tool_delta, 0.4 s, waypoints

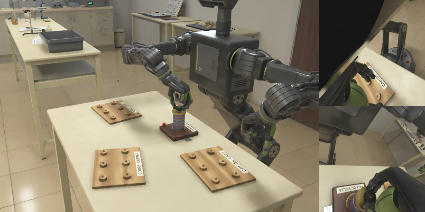R 83 486 1145, 1 100 0, 97 -1 -22, 22, tips 15 28 124, 24 64 125, 6 67 125, -10 40 63, -21 39 56. L 303 469 805, 0 100 0, 13 0 -99, 55, tips 15 -12 124, 24 -81 125, 7 -82 126, -9 -40 66, -21 -39 59. Base. Camera 605, 0 39 92, 100 0 0

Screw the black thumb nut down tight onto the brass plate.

R499500500501500514485t502517495i499492498m499491497r500500495l500501497 L500500500500500500501t500501500m500500500r500500499l499500500 B500500500
